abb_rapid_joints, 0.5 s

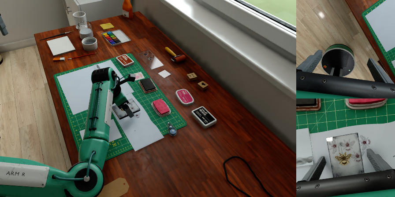R joints 37 61 -30 94 50 -91 57, 611 -548 28, 25 -23 -94, -65 -76 2, 100. L joints 115 12 -93 79 -66 97 -112, 587 -22 324, 0 0 -100, 0 -100 0, 110. Torso joints 503. Camera 29 -838 746, 66 21 -72, 31 -95 0
T_ROB_R: MoveAbsJ [36.7,61.1,-30.0,94.5,50.2,-91.5,56.9], vmax, fine, tool0;
T_ROB_R: g_MoveTo 100.0;
T_ROB_L: MoveAbsJ [115.4,11.8,-93.0,78.9,-66.1,96.9,-112.2], vmax, fine, tool0;
T_ROB_L: g_MoveTo 110.0;
Set_torso [503.3];

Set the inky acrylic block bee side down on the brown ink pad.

T_ROB_R: MoveAbsJ [35.9,60.8,-30.1,93.7,49.4,-89.7,56.8], vmax, fine, tool0;
T_ROB_L: MoveAbsJ [115.4,11.8,-93.1,78.8,-66.1,96.9,-112.2], vmax, fine, tool0;
